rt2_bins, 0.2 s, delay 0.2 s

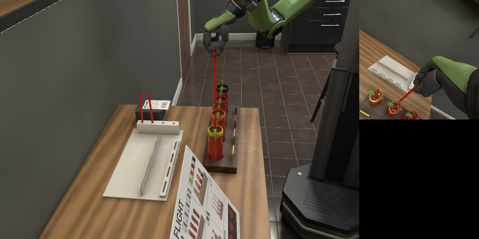R 556 -487 1230, 8 -1 -100, 32 -95 3, 0, tips 15 37 124, 24 53 125, 7 51 125, -10 40 64. Base. Camera 1528 -115 1644, -74 -40 -55, -44 90 -6

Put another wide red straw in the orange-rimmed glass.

0 128 128 128 128 128 128 255 128 128 128 128 128 128 128 128 128 128 128 128 129 128 128
